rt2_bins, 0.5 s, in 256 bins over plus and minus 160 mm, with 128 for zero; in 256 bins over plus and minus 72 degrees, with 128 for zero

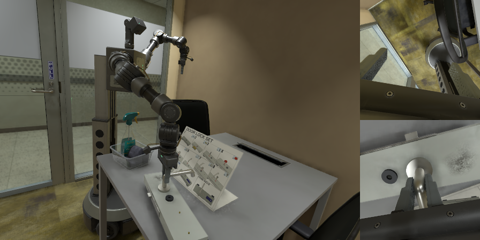R 431 -685 862, 2 1 -100, -44 90 0, 19. L 426 467 1283, 0 0 -100, 0 -100 0, 110. Base. Camera 470 -1385 1313, -1 97 -26, 99 4 10

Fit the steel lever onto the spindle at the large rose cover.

0 128 128 118 128 128 128 255 128 128 128 128 128 128 0 128 128 128
